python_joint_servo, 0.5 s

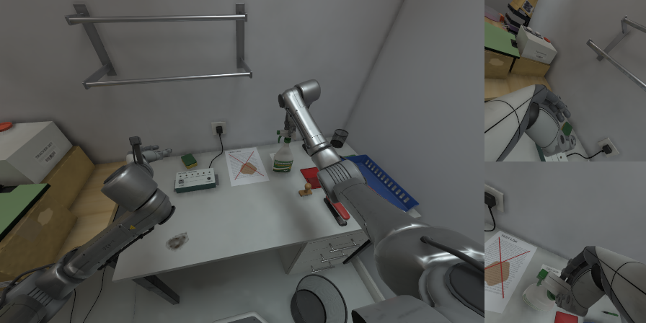R joints 52 27 -7 68 21 -92 23, 793 -378 990, -16 4 -99, 96 -24 -17, 19, tips 15 30 134, 25 65 135, 7 66 135, -11 65 131. L joints 31 34 -42 133 -11 -96 147, 627 153 1097, 78 -51 -37, -46 -86 21, 34, tips 14 -25 134, 25 -75 135, 6 -76 135, -11 -77 131. Torso joints 763. Base. Head -11 43. Camera 138 -17 1467, 71 -15 -68, -20 -98 0
right.servo_j([0.900, 0.476, -0.124, 1.193, 0.362, -1.599, 0.409])
right.gripper.move(0.019)
right.move_thumb(0.015, 0.030, 0.134)
right.move_index(0.025, 0.065, 0.135)
right.move_middle(0.007, 0.066, 0.135)
right.move_ring(-0.011, 0.065, 0.131)
left.servo_j([0.537, 0.586, -0.741, 2.317, -0.195, -1.683, 2.573])
left.gripper.move(0.034)
left.move_thumb(0.014, -0.025, 0.134)
left.move_index(0.025, -0.075, 0.135)
left.move_middle(0.006, -0.076, 0.135)
left.move_ring(-0.011, -0.077, 0.131)
torso.move(0.763)
base.move(0.000, 0.000, 0.000)
head.move(-0.200, 0.749)

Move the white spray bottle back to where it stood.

right.servo_j([0.907, 0.479, -0.120, 1.205, 0.363, -1.619, 0.411])
right.gripper.move(0.004)
right.move_thumb(0.017, 0.059, 0.124)
right.move_index(0.023, 0.049, 0.129)
right.move_middle(0.006, 0.057, 0.132)
right.move_ring(-0.011, 0.061, 0.130)
left.servo_j([0.535, 0.586, -0.741, 2.321, -0.197, -1.685, 2.573])
